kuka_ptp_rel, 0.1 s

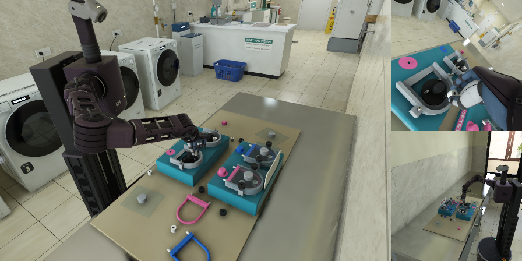R joints 96 58 -110 104 113 -43 -40, 469 -154 130, 1 0 -100, 28 96 0, 10, tips 13 28 104, 21 50 105, 5 50 105, -9 35 47, -19 35 43. Torso joints 738. Base. Camera 605 -854 691, -15 82 -55, 99 15 -5

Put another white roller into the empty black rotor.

PTP_REL {A1 -0.38, A2 -0.17, A3 -0.05, A4 -0.13, A5 -0.19, A6 0.33, A7 -0.05}
GRIP(0.0)
